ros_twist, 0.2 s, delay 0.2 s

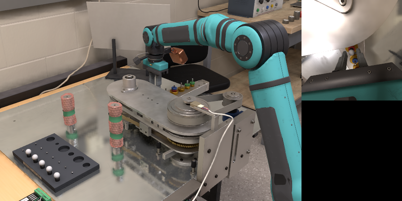R 281 -783 115, 0 0 -100, 43 -90 0, 29. Base. Camera 638 534 730, -22 -87 -45, -97 25 0

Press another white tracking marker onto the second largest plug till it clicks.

twist: {linear: {x: 0.094, y: 0.043, z: 0.198}, angular: {x: 0.00, y: 0.00, z: 0.00}}
gripper: {position: 0.029}
cmd_vel: {linear: {x: 0.000, y: 0.000}, angular: {z: 0.00}}
